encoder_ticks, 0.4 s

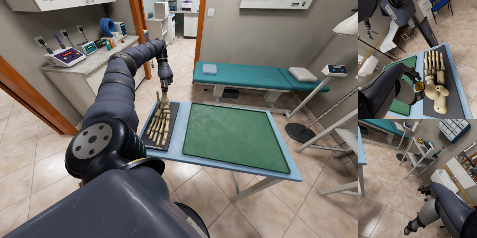R joints 40 124 -41 121 100 -45 23, 383 -493 285, 0 0 -100, 99 -17 0, 96, tips 15 -12 123, 21 106 124, 4 106 125, -13 107 122, -28 104 102. L joints 100 67 -109 39 124 -115 -137, 423 596 190, 0 0 -100, 40 92 0, 28, tips 16 -26 124, 24 -70 125, 5 -69 125, -10 -41 59, -21 -38 57. Torso joints 721. Base. Head 51 48. Camera 100 61 591, 43 52 -74, 77 -63 0
2503,3459,1576,3423,3191,1535,2305,96,15,-12,123,21,106,124,4,106,125,-13,107,122,-28,104,102,3184,2808,806,2495,3464,735,487,28,16,-26,124,24,-70,125,5,-69,125,-10,-41,59,-21,-38,57,721,0,0,2048,2624,2590

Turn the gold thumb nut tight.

2503,3460,1577,3426,3190,1535,2308,96,15,-12,123,21,106,124,4,106,125,-13,107,122,-28,104,102,3188,2852,827,2537,3490,785,606,30,16,-25,124,24,-69,125,5,-69,125,-10,-41,63,-20,-38,58,721,0,0,2048,2623,2590
